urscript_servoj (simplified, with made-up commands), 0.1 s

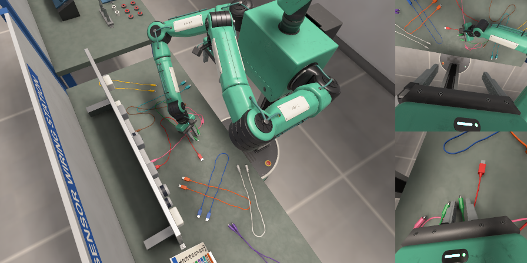R joints 71 32 -116 100 99 -34 -59, 430 -29 26, -23 53 -82, 92 40 0, 24. L joints 108 10 -75 116 -66 98 -70, 344 -49 492, 0 0 -100, 0 -100 0, 110. Torso joints 715. Base. Camera 754 497 1216, -26 -40 -88, -87 49 3
right: servoj([1.2435, 0.5503, -2.0239, 1.7469, 1.7343, -0.5967, -1.0254])
right: rq_move(200)
left: servoj([1.8865, 0.1767, -1.3067, 2.0229, -1.1494, 1.7089, -1.2228])
left: rq_move(0)
set_torso([0.715])
set_base([0.000, 0.000, 0.0000])

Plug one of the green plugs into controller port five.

right: servoj([1.2227, 0.5355, -2.0265, 1.7246, 1.7184, -0.5837, -1.0223])
